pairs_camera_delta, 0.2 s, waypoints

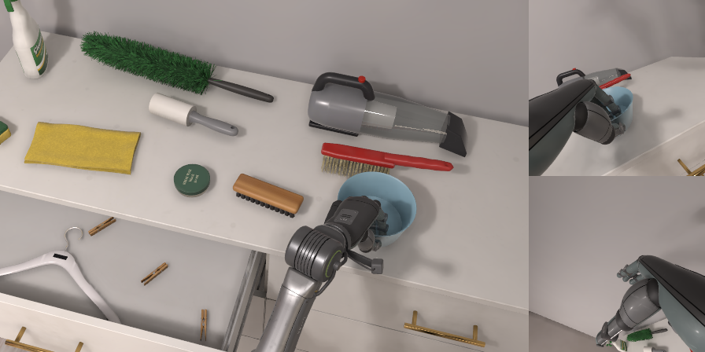R 362 -342 696, -91 -36 20, 41 -68 61, 114, tips 18 -13 147, 25 124 148, 5 125 149, -15 125 145, -33 123 122. L 223 123 1191, 41 43 80, -32 89 -32, 0, tips 19 -46 147, 25 -66 149, 4 -61 149, -15 -60 145, -32 -70 130. Camera 1062, 3 -61 -79

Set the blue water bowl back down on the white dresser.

R: position x=+0 y=+0 z=+0 | L: position x=+1 y=+0 z=+0 rotation rx=+0.1 ry=+0.1 rz=+0.0 grip=-1 thumb thumb_x=-1 thumb_y=-1 thumb_z=+0 index index_x=+0 index_y=+0 index_z=-1 middle middle_x=+0 middle_y=+0 middle_z=-1 ring ring_x=+0 ring_y=-1 ring_z=+0 little little_x=+0 little_y=-2 little_z=+0
